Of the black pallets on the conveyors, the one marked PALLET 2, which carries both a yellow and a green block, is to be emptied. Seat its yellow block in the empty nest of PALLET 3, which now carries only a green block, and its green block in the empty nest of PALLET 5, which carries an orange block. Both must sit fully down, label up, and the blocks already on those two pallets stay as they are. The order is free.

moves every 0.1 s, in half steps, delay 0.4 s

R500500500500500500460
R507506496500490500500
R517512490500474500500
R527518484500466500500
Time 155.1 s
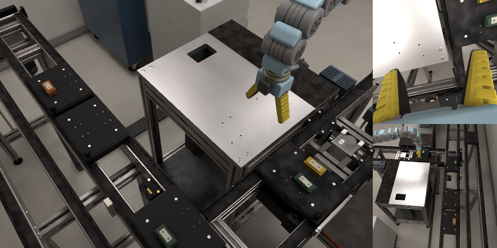C552 R552678402500600500564500423092e590607444

R533524478500464500500
R535526477500462500500
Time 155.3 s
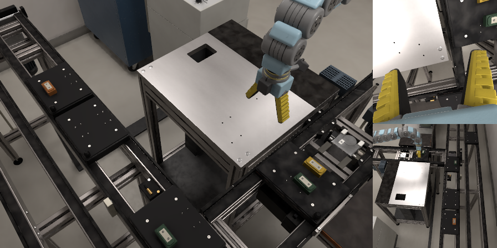C552 R552678402500600500565500424087e590607444

R538526477500462500500
R537526480500464500500
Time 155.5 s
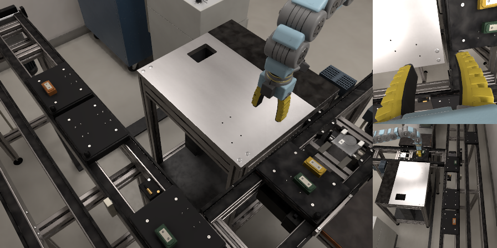C552 R554679401500600500573500432054e591607444

R541528478500464500500
R539526479500464500500
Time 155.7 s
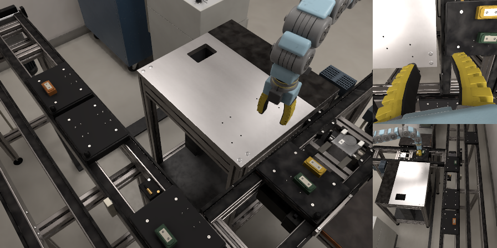C552 R558682398500600500582500443053e593609443

R539524479500462500500
R538524477498462501500
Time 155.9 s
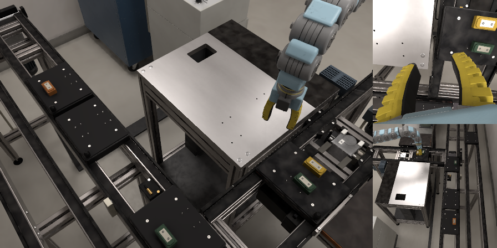C552 R562685396500600500589500455053e595610441

R539526479497464499500
R540528481499464498500
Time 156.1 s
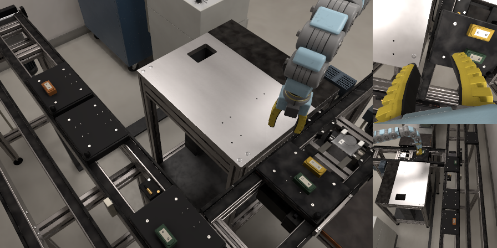C552 R567689393500600501595500468053e598612440

R539528484500464500500
R539526484500464500500
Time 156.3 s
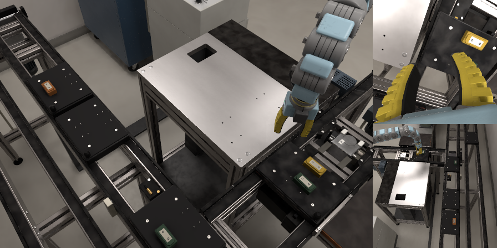C552 R571691391500600501599500483053e600613438

R540526485500462500500
R537526485500462500500
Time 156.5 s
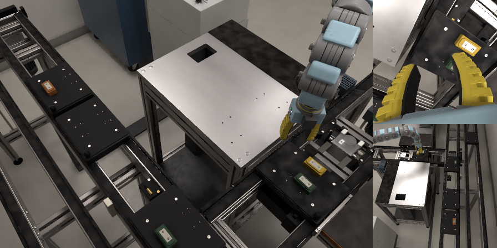C552 R575694389500600500600500497053e602615437

R540528485500464500500
R540526485500464500500
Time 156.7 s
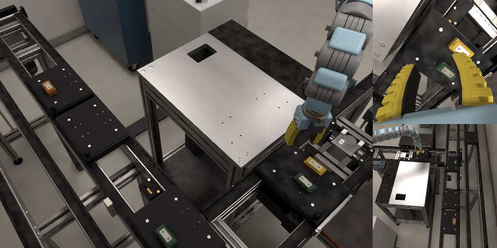C552 R580697387500600500599500511053e605617436

R538524486500466500500
R533522489500466500500e520476474
